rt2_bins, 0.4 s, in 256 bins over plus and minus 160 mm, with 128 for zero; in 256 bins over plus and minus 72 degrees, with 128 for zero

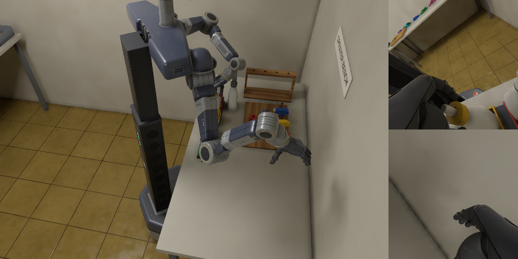R 262 -601 412, 0 0 -100, 97 -25 0, 96, tips 15 -12 123, 21 106 124, 4 106 125, -13 107 122, -28 104 102. L 296 90 200, 0 0 -100, 91 -42 0, 47, tips 15 -16 124, 24 -78 126, 6 -78 125, -10 -40 64, -22 -39 58. Base. Camera -326 -1173 1331, 26 66 -71, 92 -39 -3

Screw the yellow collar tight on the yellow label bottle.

0 128 128 128 128 128 128 0 128 128 128 128 128 128 128 128 128 128 128 128 128 128 128 128 128 128 129 128 202 130 128 128 128 128 128 128 128 128 128 128 128 129 128 128 129 128 128 128
